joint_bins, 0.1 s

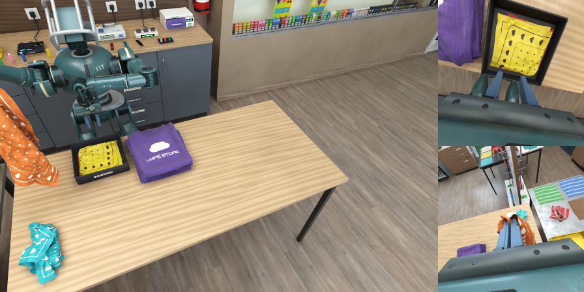R joints 144 43 -90 74 -90 92 33, 516 -288 607, 79 -1 -62, -3 -100 -2, 3. L joints 105 9 -88 110 99 -90 101, 334 -41 199, 11 0 -99, -1 -100 0, 35. Torso joints 352. Base. Camera 1474 47 1102, -61 34 -72, 43 90 6

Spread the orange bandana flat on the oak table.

128 128 128 128 128 128 128 0 128 128 128 128 128 128 128 81 128 128 128 128
